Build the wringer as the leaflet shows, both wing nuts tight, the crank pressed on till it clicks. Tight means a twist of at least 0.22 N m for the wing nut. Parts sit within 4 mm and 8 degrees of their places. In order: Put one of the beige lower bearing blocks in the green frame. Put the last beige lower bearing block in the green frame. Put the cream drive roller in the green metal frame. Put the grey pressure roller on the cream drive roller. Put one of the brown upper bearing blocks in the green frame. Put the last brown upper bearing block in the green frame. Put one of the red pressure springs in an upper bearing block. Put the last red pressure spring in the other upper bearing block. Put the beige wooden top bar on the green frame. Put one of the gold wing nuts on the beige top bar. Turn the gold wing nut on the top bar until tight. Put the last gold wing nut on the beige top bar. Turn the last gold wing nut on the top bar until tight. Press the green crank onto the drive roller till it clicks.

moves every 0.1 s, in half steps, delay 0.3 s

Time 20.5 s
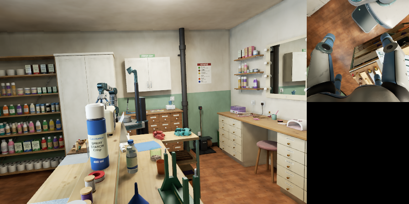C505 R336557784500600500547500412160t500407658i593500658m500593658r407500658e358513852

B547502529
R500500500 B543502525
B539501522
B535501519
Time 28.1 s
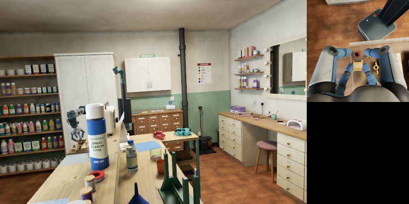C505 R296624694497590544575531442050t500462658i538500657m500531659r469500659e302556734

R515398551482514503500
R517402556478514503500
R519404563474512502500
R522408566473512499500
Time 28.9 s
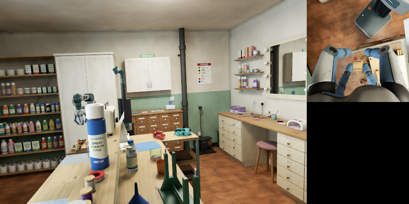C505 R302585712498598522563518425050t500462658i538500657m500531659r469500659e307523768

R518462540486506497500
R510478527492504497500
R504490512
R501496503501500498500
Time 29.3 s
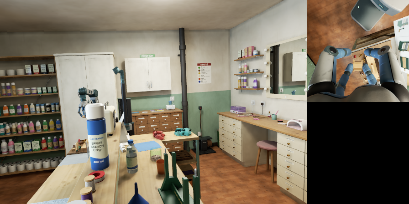C505 R308569725499600504557504418050t500462658i538500657m500531659r469500659e312513793

hold
hold
R500500500
hold
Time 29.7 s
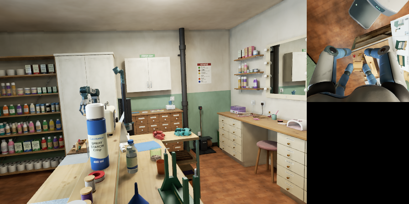C505 R309566728500600500556500417050t500462658i538500657m500531659r469500659e313513799

hold
hold
B497500498
B492500495
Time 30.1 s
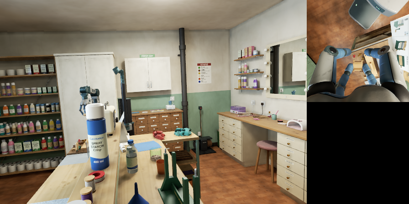C505 R309566728500600500556500417050t500462658i538500657m500531659r469500659e313513799

B487500492
B481500489
B476500485
B470500482
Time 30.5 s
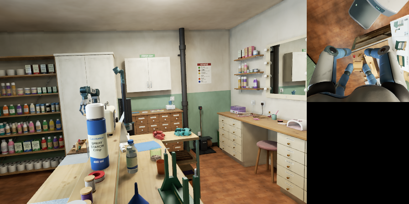C505 R309566730500600500555500417050t500462658i538500657m500531659r469500659e315513801

B465501479
B460501476
B456501474
B452501472
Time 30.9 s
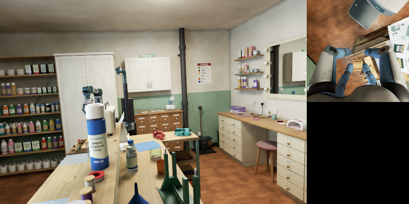C505 R313566739500600500552500414050t500462658i538500657m500531659r469500659e322513809

B447502468
B443502466
B440502465
B437502464
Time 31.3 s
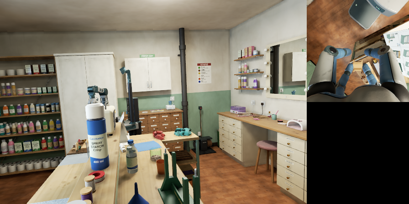C505 R322566755500600500545500410050t500462658i538500657m500531659r469500659e336513825

R500500500 B434502461
B432503459
B430503457
B428503458
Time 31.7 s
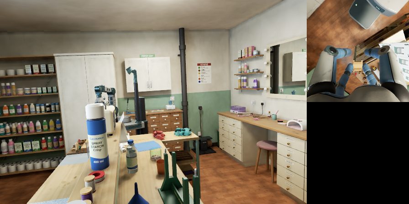C505 R336566776500600500535500406050t500462658i538500657m500531659r469500659e357513844

B427503458
B427503456
B426503456
B426503457
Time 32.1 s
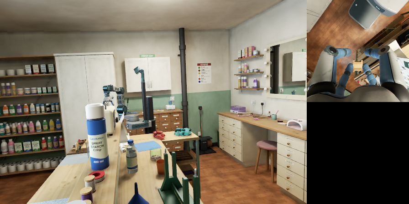C505 R355566799500600500522500402050t500462658i538500657m500531659r469500659e385513863

B427503457
B428503457
B429503458
B431503459
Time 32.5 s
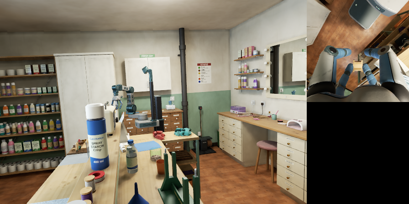C505 R378566820500600500509500400050t500462658i538500657m500531659r469500659e417513880

R500500500 B434503461
B436503463
B439503465
B443502467
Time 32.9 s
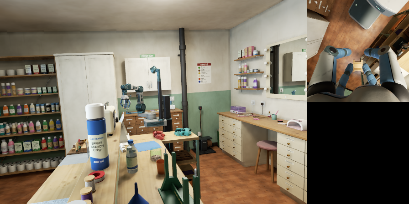C505 R403566837500600500496500400050t500462658i538500657m500531659r469500659e449513891

B447502470
B450502472
B454502473
B459501477
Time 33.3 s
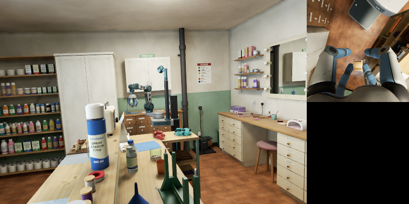C505 R427566849500600500485500401050t500462658i538500657m500531659r469500659e478513898

B464501480
B469501483
R501500498 B474501485
B480501490
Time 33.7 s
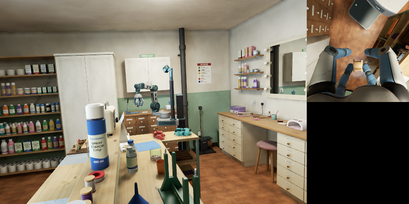C505 R445566856500600500476500403050t500462658i538500657m500531659r469500659e500513901

R498500499 B485501493
B490501496
B496501497
B498501497
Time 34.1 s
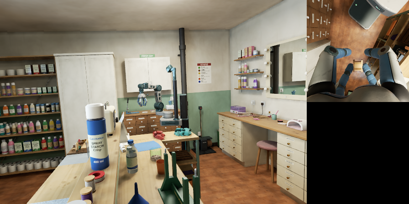C505 R456566859500600500471500404050t500462658i538500657m500531659r469500659e513513901

B495501493
B491501489
B487501488
B483501486
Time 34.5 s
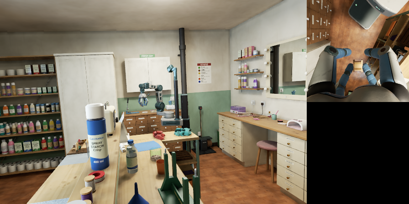C505 R458566859500600500471500404050t500462658i538500657m500531659r469500659e516513901

B478501484
B474501482
B471501480
B468501477
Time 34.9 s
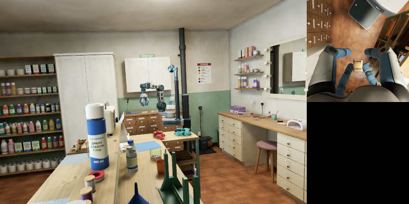C505 R463566863500600500467500406050t500462658i538500657m500531659r469500659e523513902

B464501474
B460501471
B456501467
B453501463
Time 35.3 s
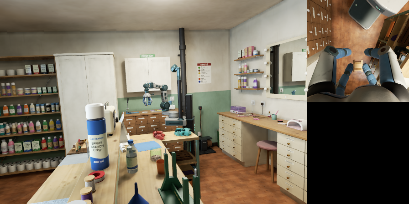C505 R475566869500600500459500409050t500462658i538500657m500531659r469500659e537513902

B450501460
B447501457
B444502453
B442502449
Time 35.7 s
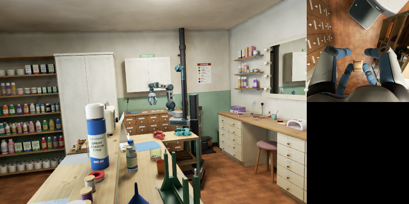C505 R493566874500600500449500414050t500462658i538500657m500531659r469500659e559513900

R501500503 B439502448
B437503446
B435503442
B433503441
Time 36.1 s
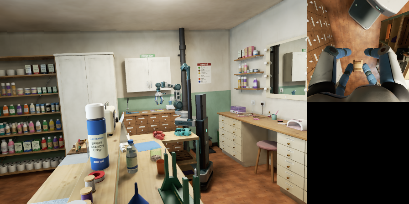C505 R518566878500600500437500422050t500462658i538500657m500531659r469500659e587513895

B431503440
B429504437
B428504436
R500500500500502500500 B427504436
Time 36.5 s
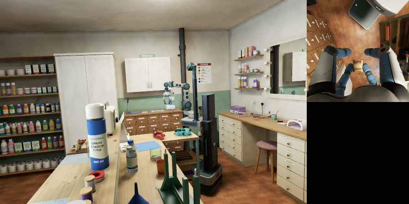C505 R547566878500600500425500434050t500462658i538500657m500531659r469500659e618513883

B426505436
B425505434
B425505436
B425505436
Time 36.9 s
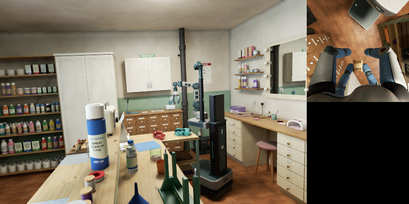C505 R579566873500600500413500450050t500462658i538500657m500531659r469500659e649513864

B425505435
B425505436
B425505437
B426505437
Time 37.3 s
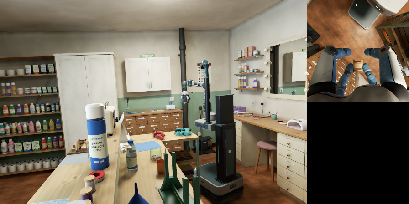C505 R610566861500600500405500469050t500462658i538500657m500531659r469500659e678513838

B427505438
B429505439
B430504441
B431504443
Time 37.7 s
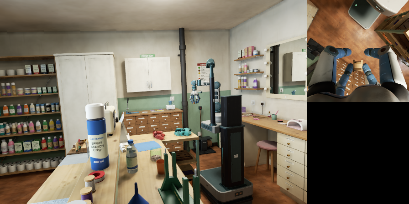C505 R639566843500600500401500488050t500462658i538500657m500531659r469500659e700513807

B433504444
B435504445
R499500502 B437503449
B440503451
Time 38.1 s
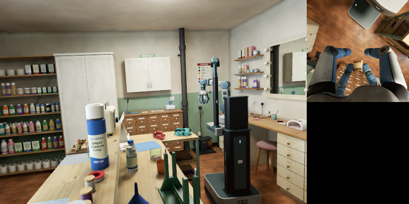C505 R662566821500600500400500507050t500462658i538500657m500531659r469500659e715513774

B442503452
R499500502 B445503454
B448502458
B450502461
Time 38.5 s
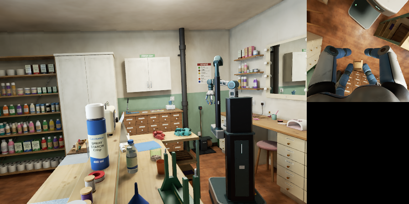C505 R678566798500600500403500524050t500462658i538500657m500531659r469500659e723513742

B453502462
B457501465
B461501469
B464501471
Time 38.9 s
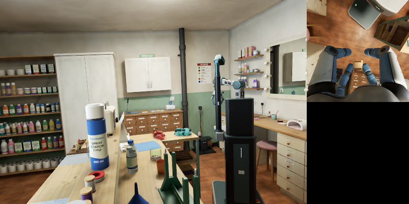C505 R689566776500600500407500538050t500462658i538500657m500531659r469500659e725513715

B468501473
R500500500 B471501478
B475500481
B479500485
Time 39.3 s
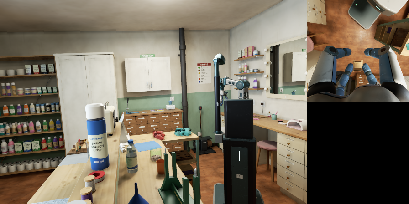C505 R695566759500600500412500548050t500462658i538500657m500531659r469500659e725513694

R497500501500498500500 B483500487
B487500488
R500500500 B491500491
B495500494
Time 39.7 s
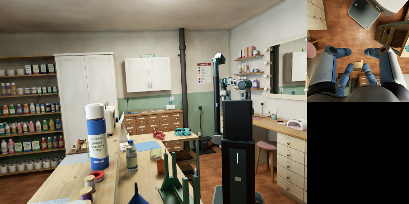C505 R697566748500600500415500553050t500462658i538500657m500531659r469500659e723513682

B498500498
B495500503
B488500510
B480500520
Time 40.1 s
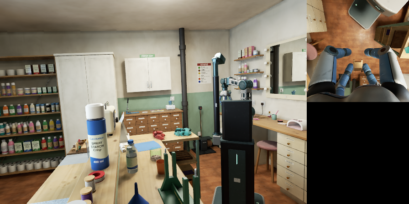C505 R698566744500600500416500554050t500462658i538500657m500531659r469500659e722513677

B474499529
R498500499 B467499537
R498500499 B461498542
B455498547
